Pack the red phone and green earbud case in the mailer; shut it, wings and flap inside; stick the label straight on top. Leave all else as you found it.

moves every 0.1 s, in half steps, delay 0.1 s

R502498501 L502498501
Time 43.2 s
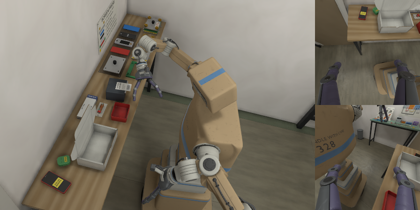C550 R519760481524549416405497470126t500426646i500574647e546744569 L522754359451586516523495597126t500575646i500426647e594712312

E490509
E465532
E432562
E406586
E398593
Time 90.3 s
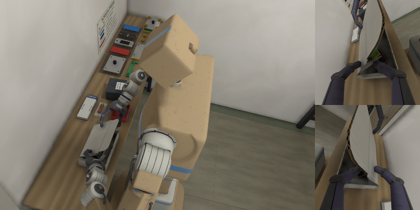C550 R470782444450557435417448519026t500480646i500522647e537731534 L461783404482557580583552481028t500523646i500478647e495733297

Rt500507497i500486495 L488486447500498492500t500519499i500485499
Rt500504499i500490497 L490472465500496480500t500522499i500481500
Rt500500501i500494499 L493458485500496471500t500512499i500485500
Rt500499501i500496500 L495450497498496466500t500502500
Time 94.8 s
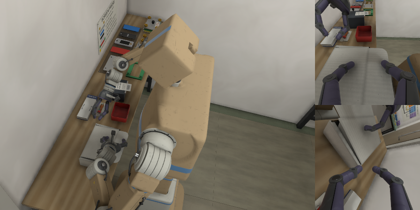C550 R455784460471558424448424462023t500480646i500519646e521720537 L482788430509561579599500488065t500542645i500460646e489744320

R468508468513468520500 L505514497503500522500
R468508466513470520500 L503510497506500527500
R469510464514472517500 L503510497506500527500
R475512461512474516500 L502510498504500526500t500499500
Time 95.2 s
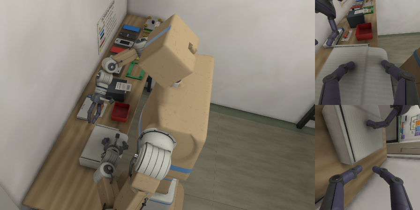C550 R448786454480561423469421446024t500479646i500520646e508719529 L482792430501560580598514487065t500542646i500460646e494746318

R482514455509480512500 L500508498503500524500
R492520444506488507500 L498508498505498521500
R500520445503494503500 L496508499507498521500t500498500
R504512464 L496508499504500520500
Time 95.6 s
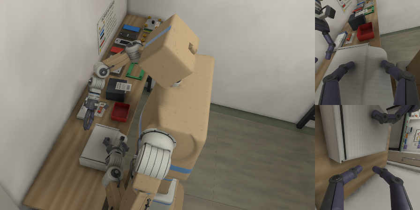C550 R444790445486564424485423438024t500479646i500520646e499719520 L482793430493556582595530488064t500541646i500460646e500747316

R505502485 L496506499504500520500
R503498495 L494506499504500518500
L494506499503500516500
hold
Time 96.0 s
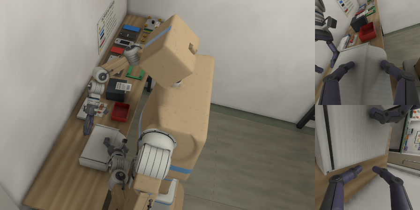C550 R444792440487564424486423438024t500479646i500520646e498721517 L482794430487552585590541489064t500541646i500460646e504748316

L500500498
L503490497
L513478495t500499501
L525468494500498502500
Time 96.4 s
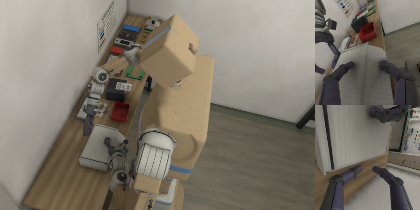C550 R444792440486564424486423438024t500479646i500520646e498721516 L482794430485551585589544489064t500541646i500460646e505748315

L534460496
L529446502
L519434504500500498500
L510426506
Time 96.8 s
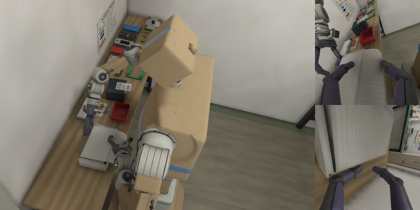C550 R444792440486564424486423438024t500479646i500520646e498721517 L487786429484550585589545490062t500539647i500460646e509748313

L503428505t500501499
L499432504500500500500e467496507
L497448503
L497470503
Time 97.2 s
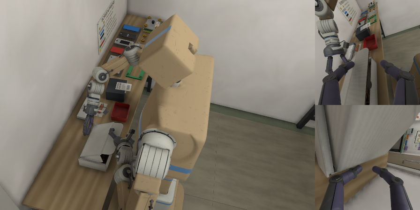C550 R444792440486564424486423438024t500479646i500520646e498721517 L488772430484551585589544490063t500540646i500460646e505747313

L498486502
hold
hold
hold
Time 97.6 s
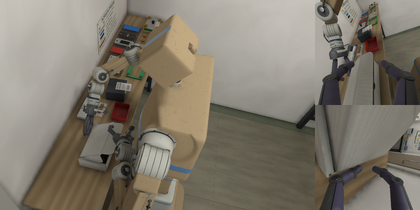C550 R444792440486564424486423438024t500479646i500520646e498721517 L487768431485551585589544490064t500540646i500460646e502747314

R506498499 L488488503
R510498500 L477480505
R512498499 L477486505
R512498499 L482496504
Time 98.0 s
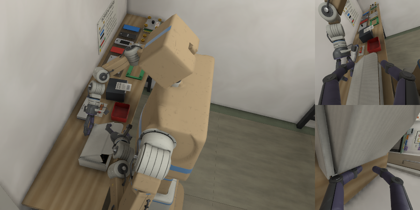C550 R445792440486564424486423438024t500479646i500520646e499721517 L484766432484551585589544490064t500541646i500460646e499746315

L488502503
R506498499 L490502502
R504498499502500500500 L494508501501500504500
L498516500502500508500
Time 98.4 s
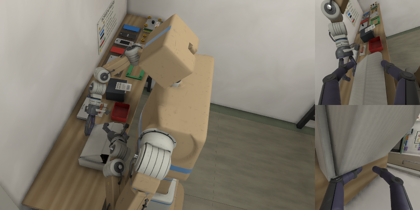C550 R446792440486564424486423438024t500479646i500520646e499722518 L481766432485551585589544490065t500542646i500460646e495745316

L500520500502500510500
L500520500505500511500t500497500
L498522500505500515500t500496500
L494524499506500517500t500494500
